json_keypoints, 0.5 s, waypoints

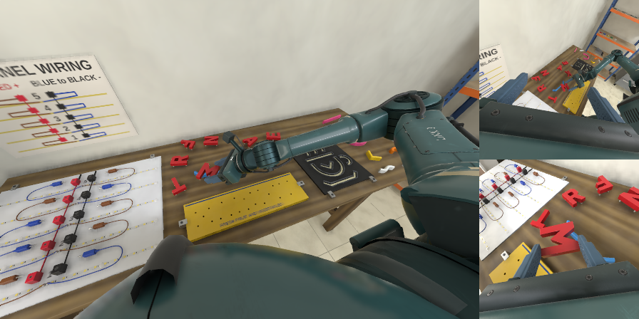R 459 -67 91, 49 61 -62, 78 -63 0, 66. L 449 307 511, 38 -83 -40, -90 -43 5, 110. Base. Head -20 46. Camera 105 -28 505, 65 -24 -72, -35 -94 0
{"right": {"points": [400.2, -140.6, 165.9, 425.9, -40.3, 91.6, 492.8, -94.5, 91.4]}, "left": {"points": [403.4, 406.8, 559.7, 390.5, 278.7, 514.3, 507.4, 335.2, 508.0]}, "base": [0.0, 0.0, 0.000], "head": [-0.356, 0.798]}

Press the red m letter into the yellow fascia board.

{"right": {"points": [374.5, -125.7, 158.1, 344.8, -28.6, 83.6, 420.6, -35.4, 83.4]}, "left": {"points": [403.4, 407.1, 559.5, 390.6, 279.0, 514.1, 507.5, 335.5, 507.8]}, "base": [-0.1, 0.0, 0.000]}
